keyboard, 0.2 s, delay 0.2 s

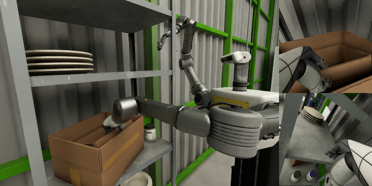R 211 -145 1022, -6 99 -8, -96 -8 -26, 104, tips 9 -10 133, 25 112 135, 7 113 135, -11 113 131. L -123 306 664, 15 89 43, 90 5 -43, 5, tips 16 -35 134, 26 -57 135, 6 -55 135, -11 -55 131. Camera 479, -1 16 99, 100 4 0

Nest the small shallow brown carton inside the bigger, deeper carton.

L> a2 f17 w1 k1 e1 l2 x5 index 0 -1 1 middle 0 -1 1
